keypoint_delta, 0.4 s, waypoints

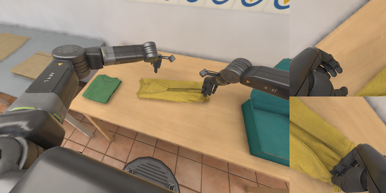R 321 498 381, -2 97 -22, 11 22 97, 0, tips 14 42 124, 22 51 126, 4 51 125, -13 47 121, -28 49 109. L 71 476 568, 3 100 8, -32 9 -94, 30, tips 15 -25 124, 21 -69 125, 4 -69 125, -13 -70 122, -28 -72 109. Base. Head 18 51. Camera 564, -1 81 59, 100 2 0

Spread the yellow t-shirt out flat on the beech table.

R505526541494481456494488454t505532484i497481491m501491495r500501500l500500500 L500500500t500501500i500499500m500500500 B500500500
